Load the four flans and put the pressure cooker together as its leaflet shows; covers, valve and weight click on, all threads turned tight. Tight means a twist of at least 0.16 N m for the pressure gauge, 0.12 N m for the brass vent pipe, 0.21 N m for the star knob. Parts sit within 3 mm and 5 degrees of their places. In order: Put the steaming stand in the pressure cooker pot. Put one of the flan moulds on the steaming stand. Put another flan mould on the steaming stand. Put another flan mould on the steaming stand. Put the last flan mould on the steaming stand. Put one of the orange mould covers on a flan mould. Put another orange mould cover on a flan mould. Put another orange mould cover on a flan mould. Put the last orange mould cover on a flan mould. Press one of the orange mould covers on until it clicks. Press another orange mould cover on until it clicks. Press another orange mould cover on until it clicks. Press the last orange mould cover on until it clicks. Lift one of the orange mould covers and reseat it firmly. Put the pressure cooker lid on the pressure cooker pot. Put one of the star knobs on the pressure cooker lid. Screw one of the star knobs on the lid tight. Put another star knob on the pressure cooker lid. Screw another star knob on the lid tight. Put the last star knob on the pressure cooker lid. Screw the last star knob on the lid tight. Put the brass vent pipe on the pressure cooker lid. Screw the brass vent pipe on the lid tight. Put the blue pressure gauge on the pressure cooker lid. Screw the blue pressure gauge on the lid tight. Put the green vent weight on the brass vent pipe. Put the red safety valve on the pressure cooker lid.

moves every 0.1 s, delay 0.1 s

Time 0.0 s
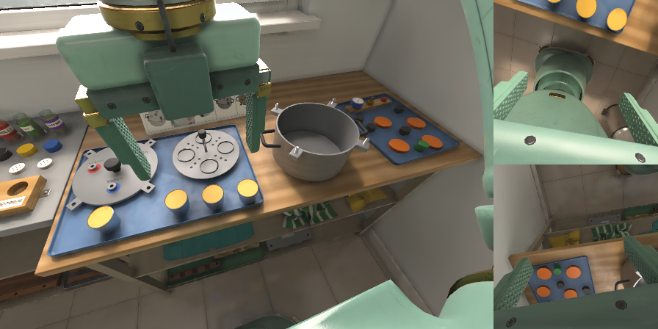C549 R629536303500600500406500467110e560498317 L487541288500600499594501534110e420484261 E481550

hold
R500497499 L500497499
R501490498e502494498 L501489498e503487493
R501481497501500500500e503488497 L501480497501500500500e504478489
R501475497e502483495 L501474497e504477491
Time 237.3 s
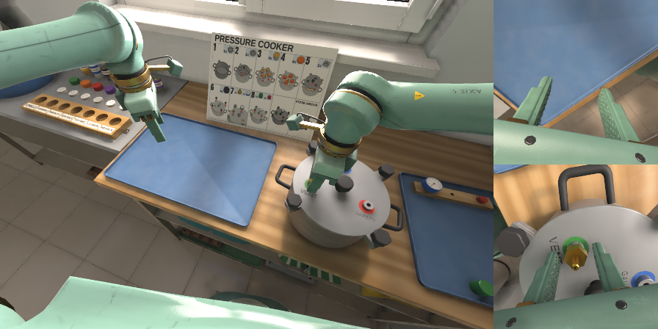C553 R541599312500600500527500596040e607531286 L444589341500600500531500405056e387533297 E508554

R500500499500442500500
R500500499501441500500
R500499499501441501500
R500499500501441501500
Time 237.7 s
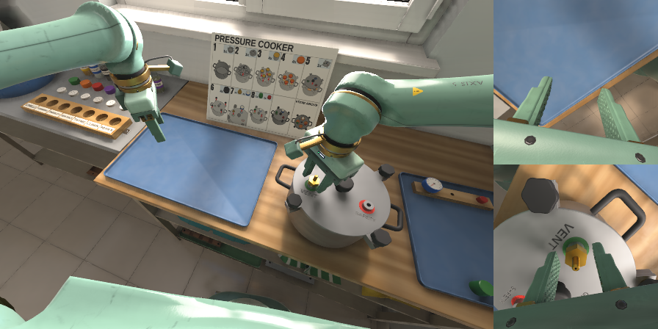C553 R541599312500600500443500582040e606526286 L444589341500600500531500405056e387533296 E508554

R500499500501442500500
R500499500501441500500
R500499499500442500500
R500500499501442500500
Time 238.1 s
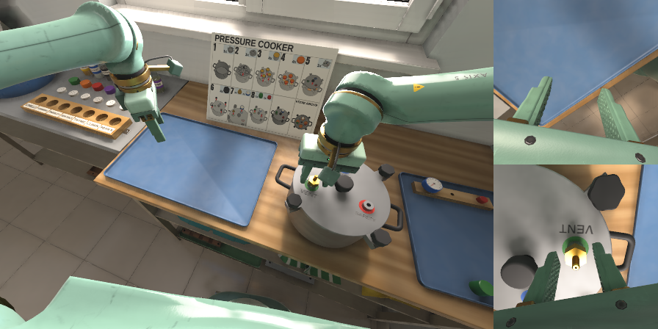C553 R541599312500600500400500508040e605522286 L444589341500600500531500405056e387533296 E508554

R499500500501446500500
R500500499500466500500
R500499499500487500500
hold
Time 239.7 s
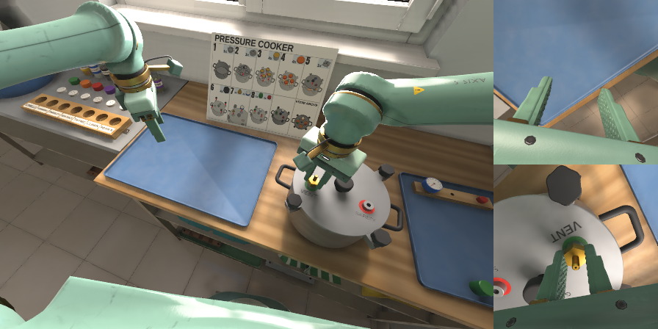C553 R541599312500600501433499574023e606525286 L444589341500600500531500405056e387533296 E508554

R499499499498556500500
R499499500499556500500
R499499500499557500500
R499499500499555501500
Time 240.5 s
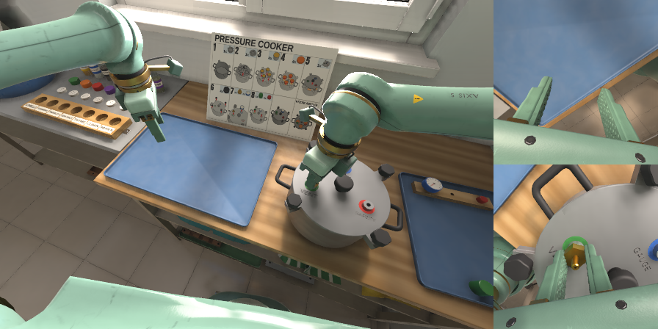C553 R541599312500600501582499557022e608536285 L444589341500600500531500405056e387533296 E508554

R500499501499555501500
R500499501499555500500
R500499501499557500500
R500499501499556501500
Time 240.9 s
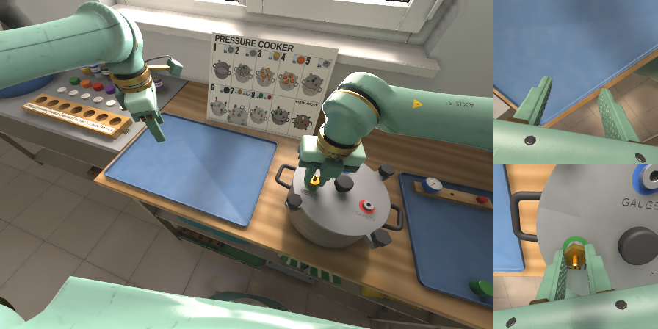C553 R541599312500600500597500478022e608541285 L444589341500600500531500405056e387533297 E508554

R501499501499556500500
R501499501499557500500
R501499501499557500500
R501499501499556500500
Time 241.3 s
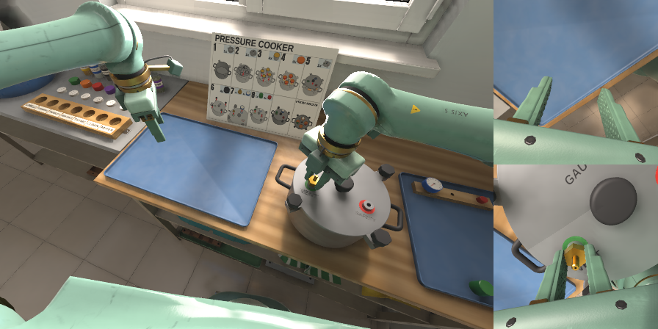C553 R541599312500600500548500412022e608548284 L444589341500600500531500405056e387533297 E508554

R501499501499556500500
R501499500499555500500
R501499500499556500500
R501499500499557500500e495520497
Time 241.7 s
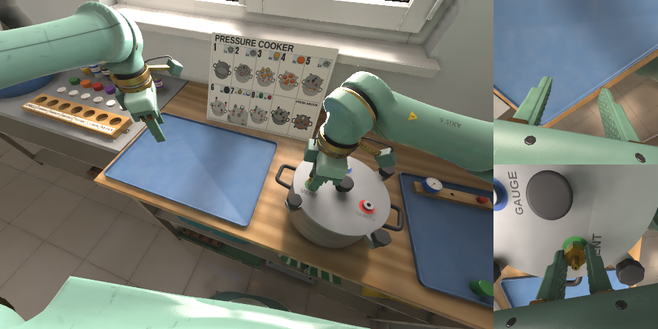C553 R541599312500600501467501406022e607555283 L444589341500600500531500405056e387533297 E508554

R501499500499552500500
R501499500499532501500
R501499500499512501500
hold
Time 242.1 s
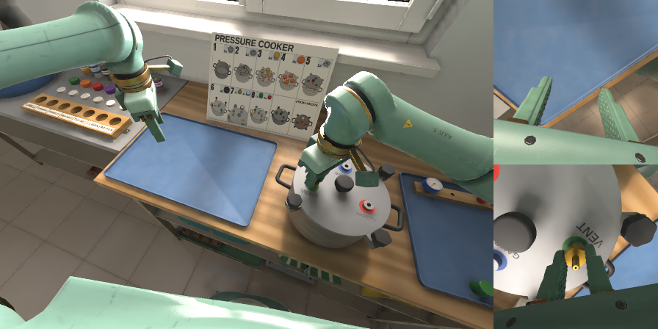C553 R541599312500600501414500450022e605561282 L444589341500600500531500405056e387533296 E508554

hold
R501499500499493500518
R501499500500483500500
R501499500500465500500
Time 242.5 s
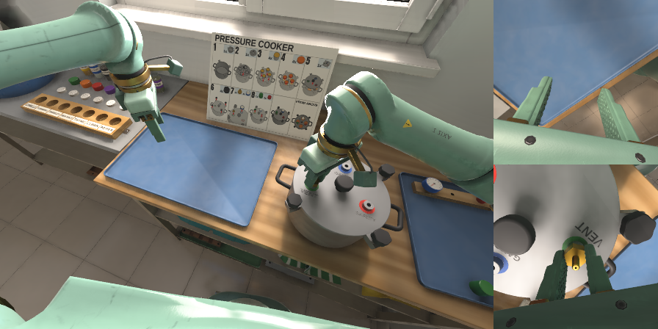C553 R541599312500600500414500449024e605561282 L444589341500600500531500405056e387533297 E508554

R500500499500450500500
R500500499500443500500
R500499499501441501500
R499499499501442501500
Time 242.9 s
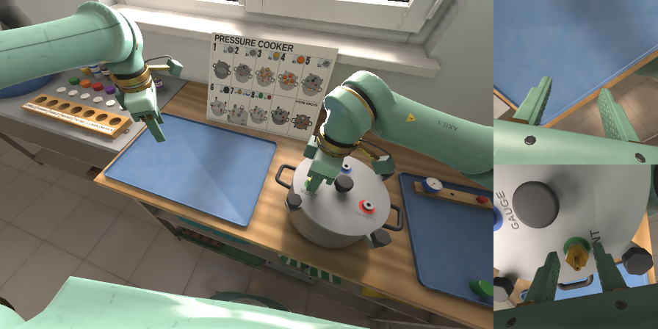C553 R541599312500600500465500406040e606555283 L444589341500600500531500405056e387533296 E508554

R499499499501441500500
R500499499501441500500
R500499499501441500500
R500499500501443500500
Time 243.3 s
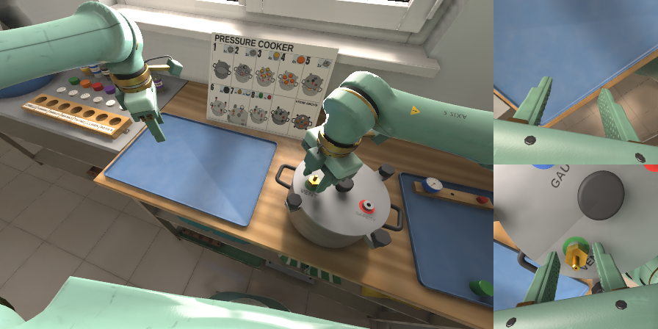C553 R541599312500600500550500414040e608548284 L444589341500600500531500405056e387533296 E508554

R500499500501442500500
R500500500500441500500
R500500499500441500500
R500499499501442501500
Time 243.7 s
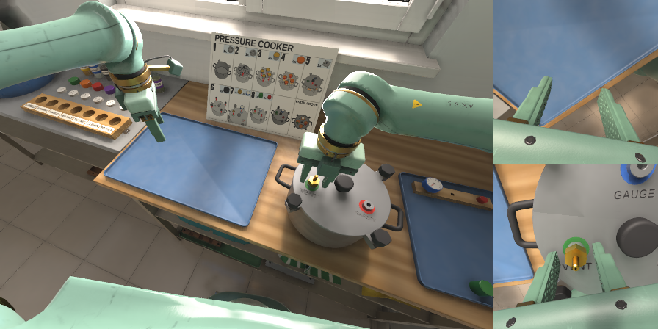C553 R541599312500600500599500483040e608541285 L444589341500600500531500405056e387533296 E508554

R500499499501441501500
R500499499501442500500
R500499500501442500500
R500499500501441501500
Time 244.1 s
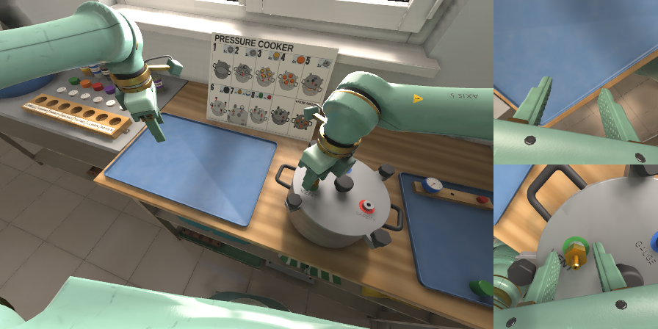C553 R541599312500600500576500565040e607535285 L444589341500600500531500405056e387533296 E508554

R500500500501441501500
R500500499501442500500
R499499499501442500500
R499499499500442500500
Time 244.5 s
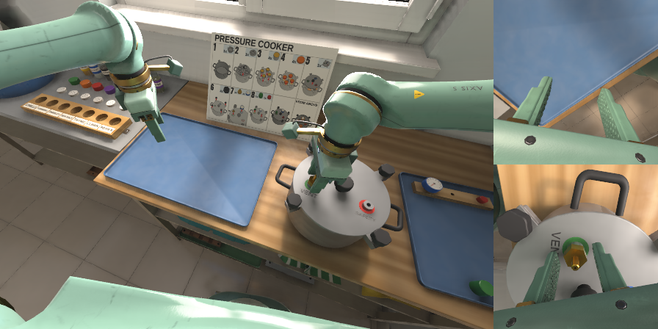C553 R541599312500600500498500600040e607529286 L444589341500600500531500405056e387533296 E508554

R500499500500442500500
R501499500501442500500
R500499499501442501500
R500500499501442500500
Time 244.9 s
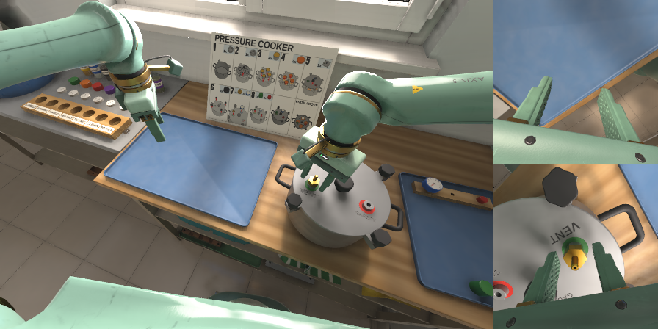C553 R541599312500600500421500562040e605524286 L444589341500600500531500405056e387533296 E508554

R500500500501442500500
R500499500500442500500
R500499499500445500500
R500500499501465500500
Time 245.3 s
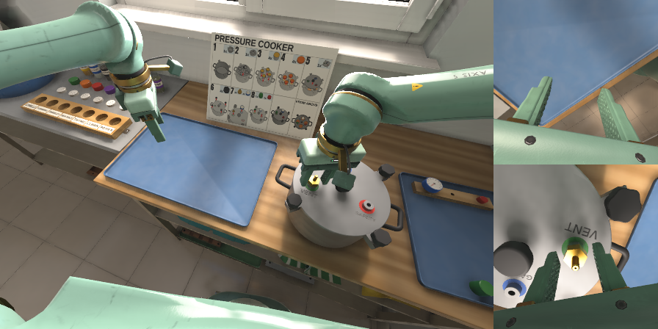C553 R541599312500600500402500480040e604520286 L444589341500600500531500405056e387533296 E508554

hold
R500499499500498500500
hold
hold
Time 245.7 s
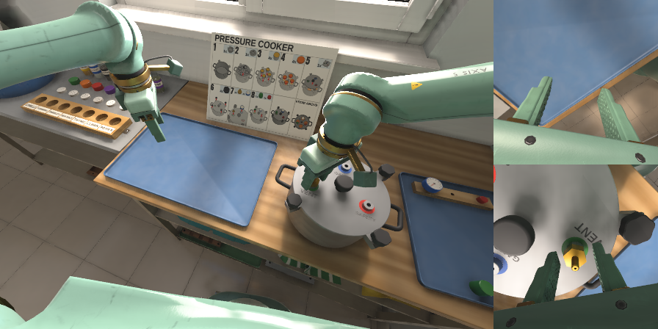C553 R541599312500600500413500450040e603519286 L444589341500600500531500405056e387533296 E508554

R500500500500507500460
R500500500500516500500
R500500500499533500500
R499500499499549500500
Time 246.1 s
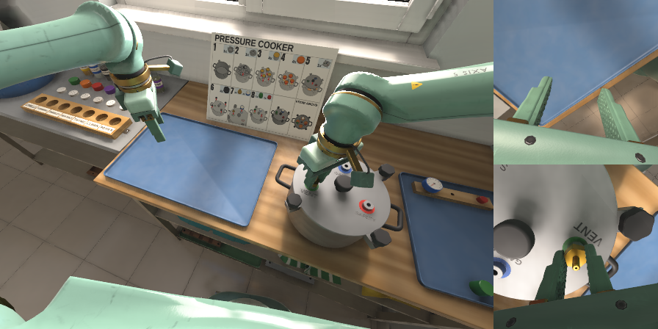C553 R541599312500600500408500460023e604519286 L444589341500600500531500405056e387533296 E508554

R500500499499556500500
R500500499499558500500
R500500499499557500500
R500500499499558500500
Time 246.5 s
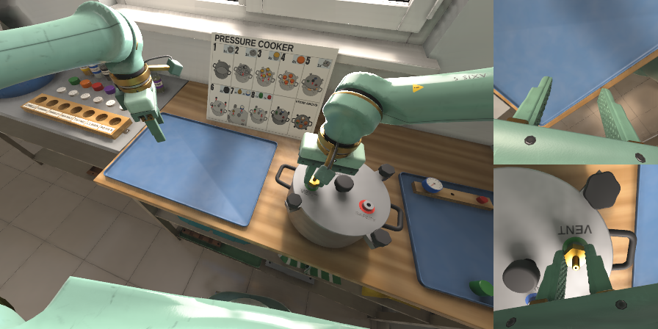C553 R541599312500600500407500536023e605523286 L444589341500600500531500405056e387533296 E508554

R500500499499557500500
R500499499498557500500
R500499499498557500500
R500499499499558500500
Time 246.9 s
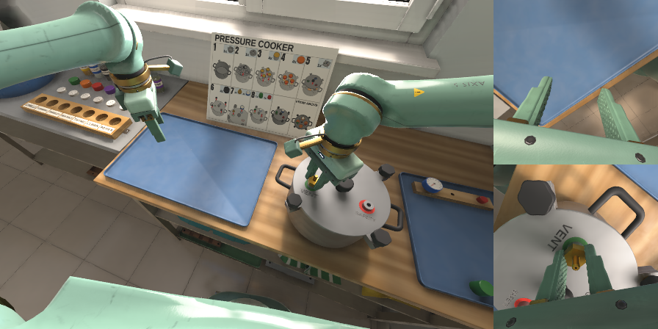C553 R541599312500600501467499594023e606527286 L444589341500600500531500405056e387533296 E508554

R500500499499556500500
R500500500498557500500
R500500500498558500500
R500500500499558500500
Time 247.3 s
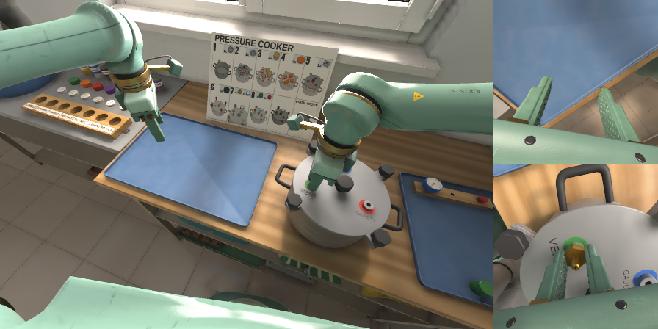C553 R541599312500600501550499587023e607532286 L444589341500600500531500405056e387533296 E508554

R500500500499558500500
R500500500499558500500
R500500500499557500500
R500500500499557500500
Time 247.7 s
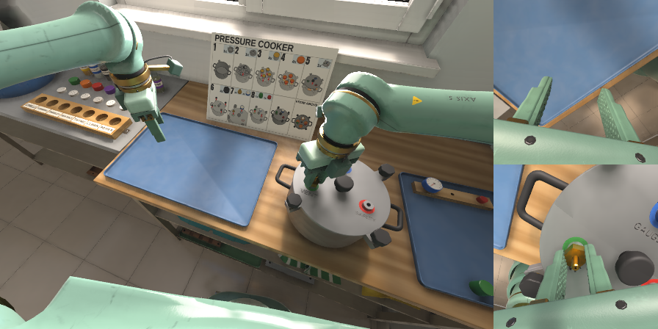C553 R541599312500600500598500518022e608538285 L444589341500600500531500405056e387533297 E508554

R500499500499557500500
R500499500499557500500
R500499500499557500500
R500499500499557500500
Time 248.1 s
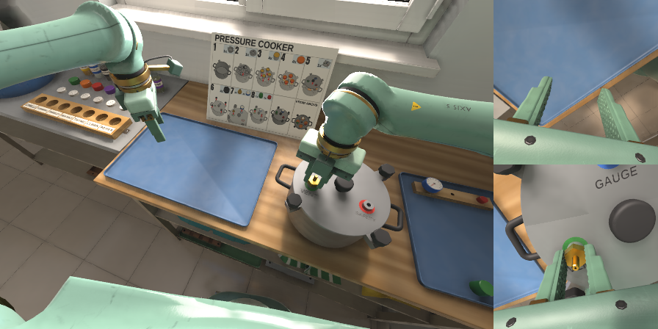C553 R541599312500600500578500437022e608544285 L444589341500600500531500405056e387533296 E508554

R500499500499557500500
R501499500499558501500
R501500500499557501500e497520497
R501500500499558500500
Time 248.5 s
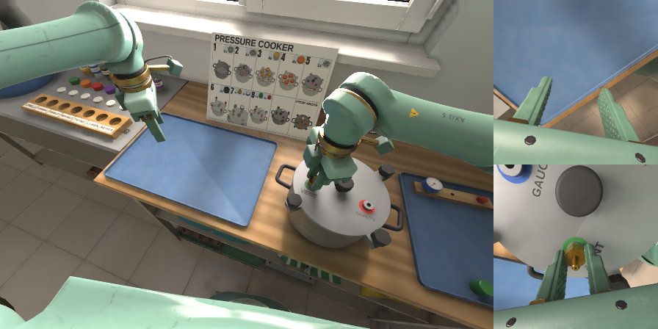C553 R541599312500600501503501400022e607551284 L444589341500600500531500405056e387533296 E508554

R501500500499557500500
R501500500499553501500
R501500500499534501500
R501500500499512501500
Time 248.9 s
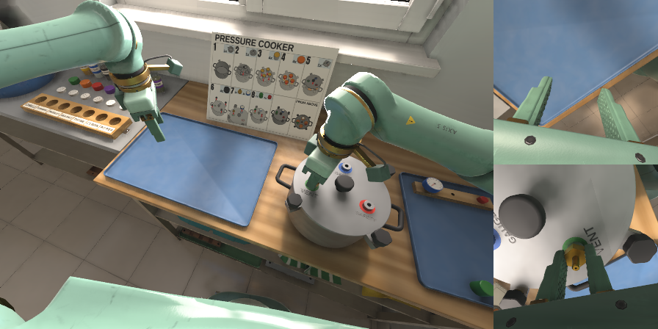C553 R541599312500600501428501431022e606559282 L444589341500600500531500405056e387533296 E508554

hold
hold
R501499500499493500518
R501499500500485500500
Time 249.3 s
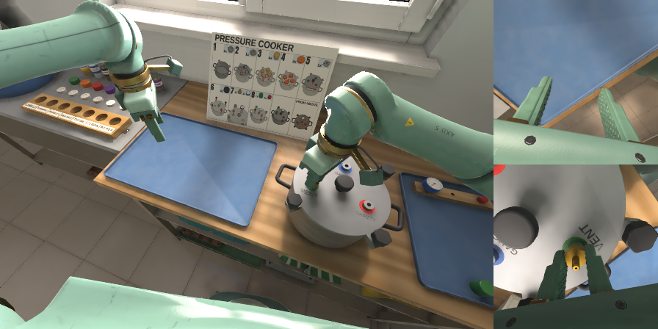C553 R541599312500600501420500439022e605560282 L444589341500600500531500405056e387533297 E508554

R501499500500473500500
R500500499500464500500
R499500499500459500500
R499499499500459500500
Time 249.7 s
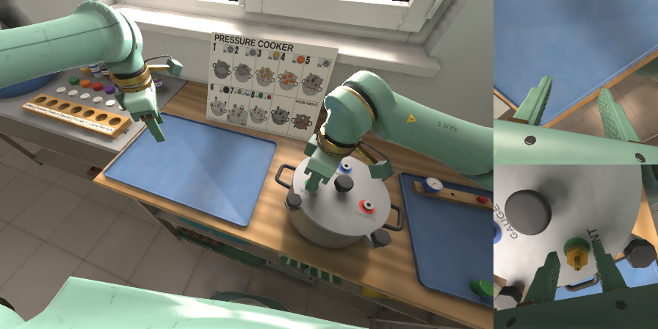C553 R541599312500600500448500415040e606556283 L444589341500600500531500405056e387533296 E508554

R500499499501459500500
R500499499501462501500
R500499499500476501500
R500499500500491500500
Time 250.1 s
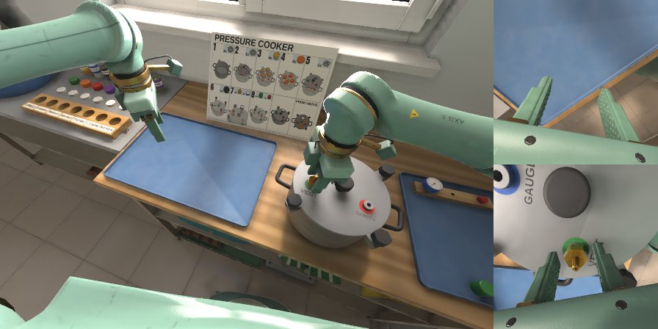C553 R541599312500600500505500400040e607551284 L444589341500600500531500405056e387533296 E508554

R500500500
hold
hold
hold
R500499500500507500460
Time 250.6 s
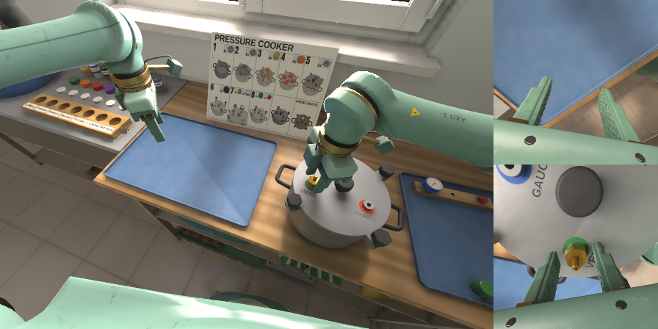C553 R541599312500600500513500401040e607550284 L444589341500600500531500405056e387533296 E508554

R500499500500513500500
R500500499500517500500
R500500500500519500500
R500500500499513500500
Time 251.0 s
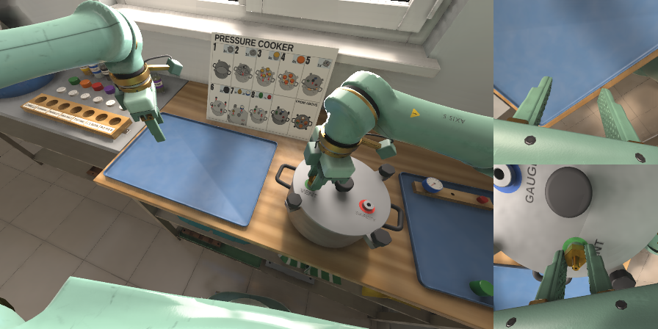C553 R541599312500600500497500400023e607552283 L444589341500600500531500405056e387533296 E508554

hold
hold
R500500500500505500500
R500500500500509500500
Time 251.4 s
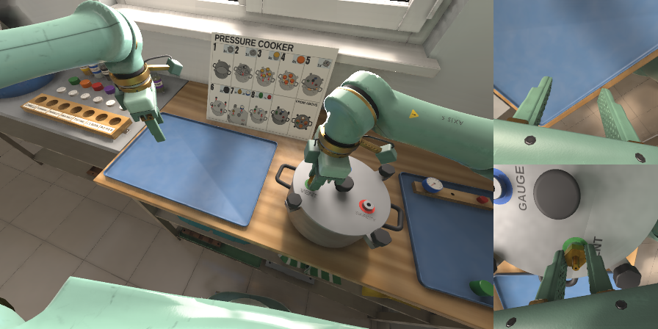C553 R541599312500600500486500401023e607553283 L444589341500600500531500405056e387533297 E508554

hold
hold
R500500500500509500500
R500500500500516500500
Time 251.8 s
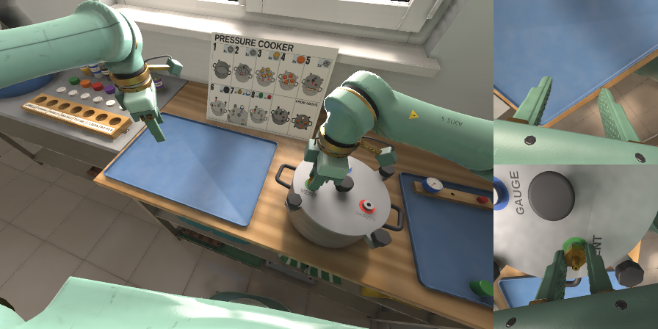C553 R541599312500600500479500402023e607553283 L444589341500600500531500405056e387533297 E508554

R500500500500512500500
R500500500500506500500
hold
hold
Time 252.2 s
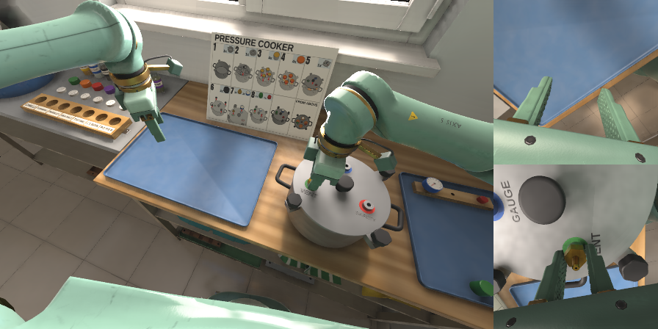C553 R541599312500600500466500406024e607554283 L444589341500600500531500405056e387533296 E508554

R500500500500502500533
hold
hold
hold
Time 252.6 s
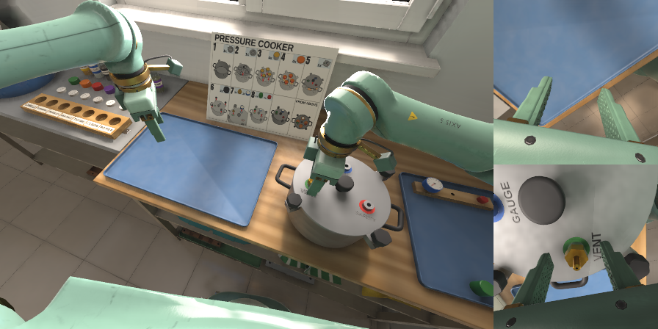C553 R541599312500600500464500407057e607554283 L444589341500600500531500405056e387533296 E508554

R500491499
R500476499500499500500
R509467501500491500500
R524466502500476500500
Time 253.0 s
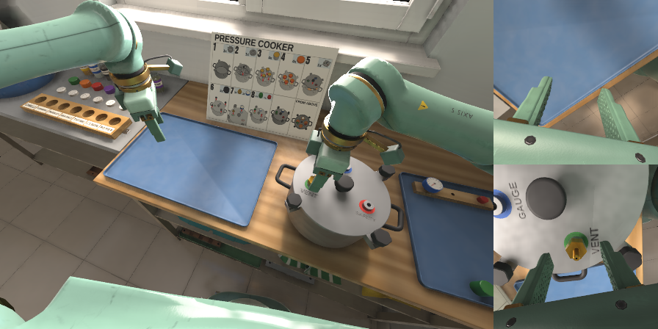C553 R541593312500600500466500406057e607552284 L444589341500600500531500405056e387533296 E508554

R540474504500465500500
R552488506500460500500
R559500506500459500500
R560506507501458500500
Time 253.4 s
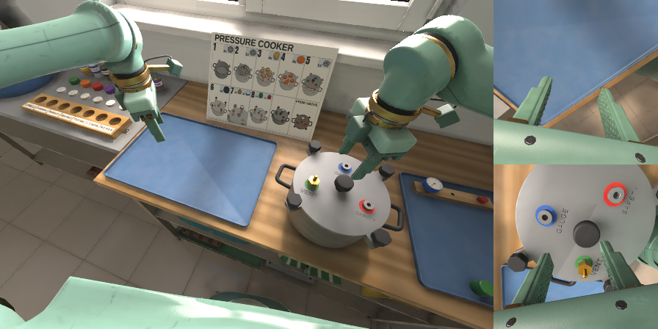C553 R560584314499600500518500402057e617540276 L444589341500600500531500405056e387533296 E508554

R560509507501458499500
R560510507501458499500
R558511506501458500500
R559512507502458500500
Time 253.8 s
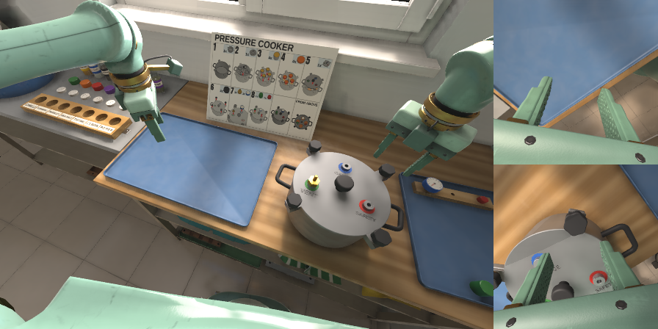C553 R586588317499600499572500431057e629537261 L444589341500600500531500405056e387533296 E508554

R560513507502457499500
R559513507501457499500
R559515507501457499500
R557519507501458499500
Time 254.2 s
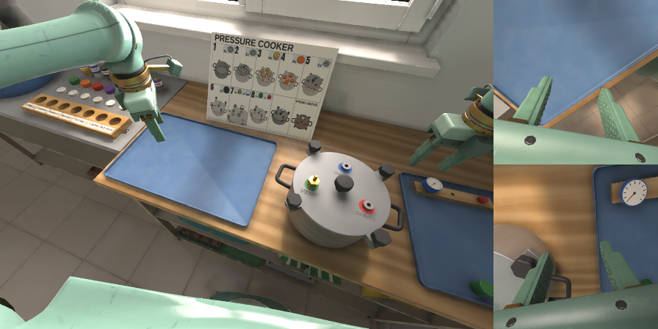C553 R612594320499600500599501488057e633536252 L444589341500600500531500405056e387533296 E508554

R555525507501458499500
R549530507502459499500
R537532505502464499500
R519530502501473499500
